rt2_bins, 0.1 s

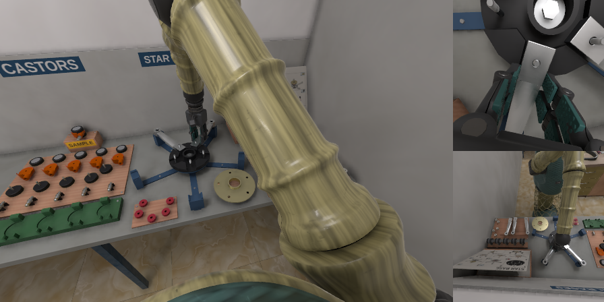R 832 -201 84, 0 0 -100, 72 69 0, 36. Base. Head -24 42. Camera 127 -34 624, 68 -30 -66, -40 -91 0

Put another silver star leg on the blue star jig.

0 128 128 126 128 128 128 210 128 128 128 128 128
